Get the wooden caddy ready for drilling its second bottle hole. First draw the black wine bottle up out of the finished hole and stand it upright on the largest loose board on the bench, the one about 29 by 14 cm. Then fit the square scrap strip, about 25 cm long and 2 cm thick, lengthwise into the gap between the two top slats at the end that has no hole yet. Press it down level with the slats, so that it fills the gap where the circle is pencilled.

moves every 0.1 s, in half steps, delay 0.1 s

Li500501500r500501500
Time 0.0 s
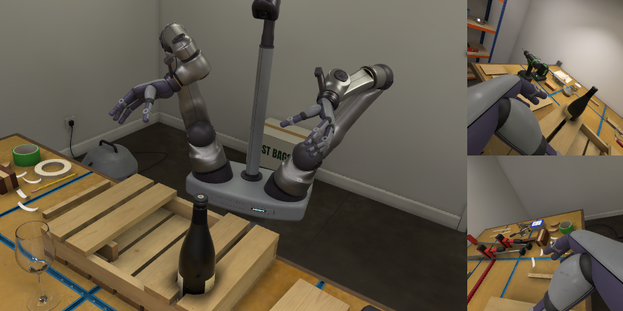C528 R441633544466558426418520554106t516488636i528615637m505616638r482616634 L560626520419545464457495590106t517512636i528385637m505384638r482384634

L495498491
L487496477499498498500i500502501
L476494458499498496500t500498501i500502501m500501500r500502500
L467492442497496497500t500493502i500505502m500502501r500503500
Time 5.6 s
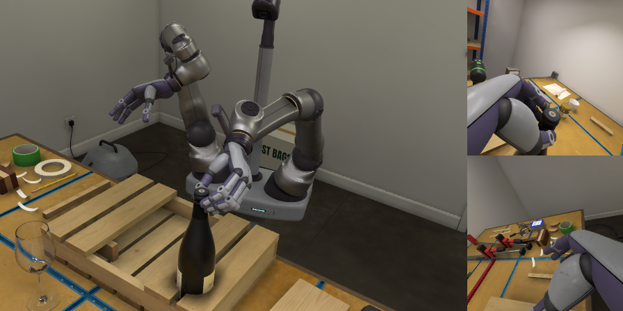C528 R441633544466558426418520554106t516488636i528615637m506616638r482616634 L500627436433554449444510583023t513467636i524427638m506428638r487431634

L501442502t509468487m500512495
L503442503
L501446504
L501452502t511469488
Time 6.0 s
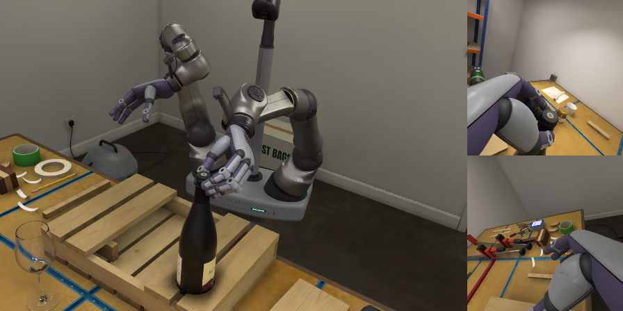C528 R441633544466558426418520554106t516488636i528615637m506616638r482616634 L500616436433554449445510583022t512466636i524427638m506428638r487431634

L501456502
L503466501
L503472501t512468488
L503480501498500501500
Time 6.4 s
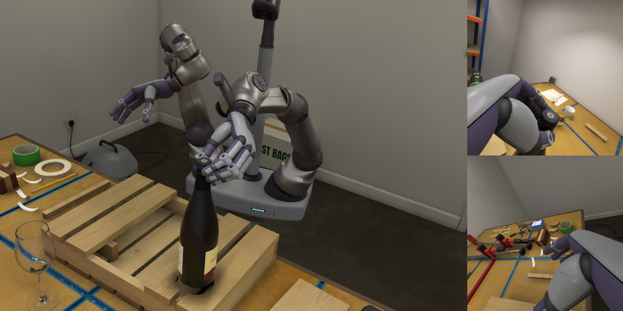C528 R441633544466558426418520554106t516488636i528615637m506616638r482616634 L500609436433554449445510583022t513467636i524427638m506428638r487431634

L501488502
hold
hold
hold
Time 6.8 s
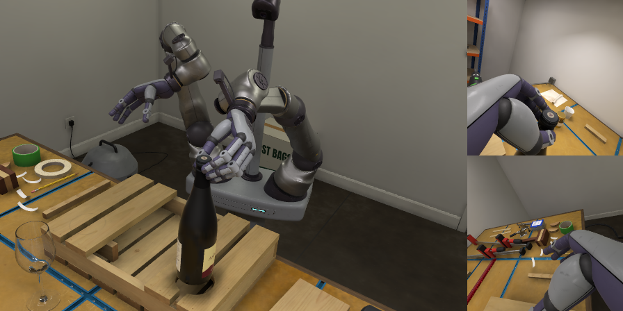C528 R441633544466558426418520554106t516488636i528615637m506616638r482616634 L500608436433553448445510583022t514466636i524427638m506428638r487431634

Lt511468487i498520493
hold
L503492503
hold
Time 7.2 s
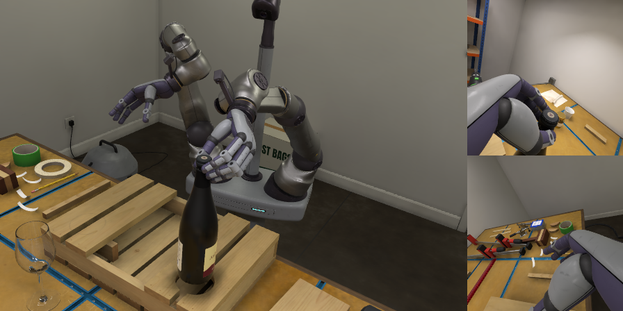C528 R441633544466558426418520554106t516488636i528615637m506616638r482616634 L500608436433553448445511583022t514466636i524427638m505428638r487431634

hold
Lt512468487
hold
R498500501t500501500r500499500
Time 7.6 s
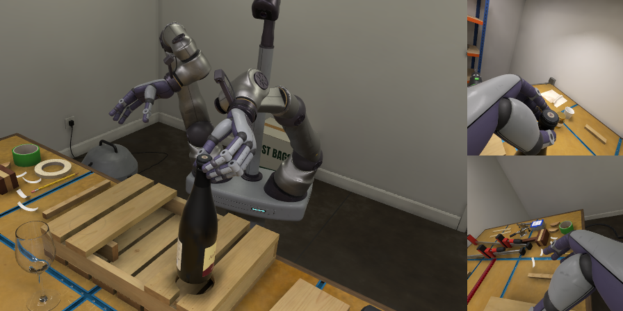C528 R441633544466558426418520554106t516488636i528615637m505616638r482616634 L500608436433553448445511583022t515467636i524427638m506428638r487431634

R494504500504500499500t500505501i500497501m500498500 L507494502
R485510501507498497500t500502501m500497500r500498500 L515494501501498502500
R477516502514498497500t500506502m500499500r500497500 L525494497501496502500
R469522503518498495500t500514502i500495501m500497500r501494500 L530496495500496500500
